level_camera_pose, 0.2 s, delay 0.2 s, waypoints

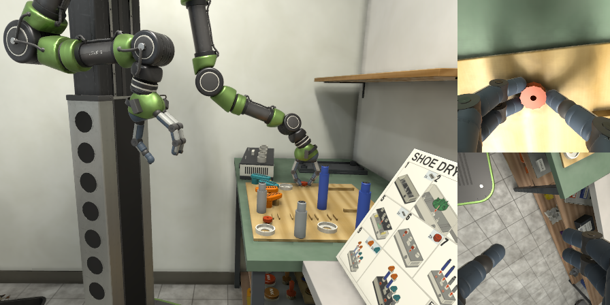R -153 157 737, 35 93 -12, 88 -37 -30, 60, tips 0 -39 145, 12 38 146, -12 38 146. L 303 367 1211, 0 100 0, 98 0 -21, 20, tips 0 20 146, 12 -16 147, -12 -17 147. Base. Camera 396, 0 21 98, 100 -1 0
R462539434535593488588463470060t500500500i500500500m500500500 L576592553500600500598500479020t500500500i500500500m500500500 B500500500

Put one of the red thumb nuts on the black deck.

R462539434535593488588463470059 L570578564500600500600500492003t500489497i500507498m500506498
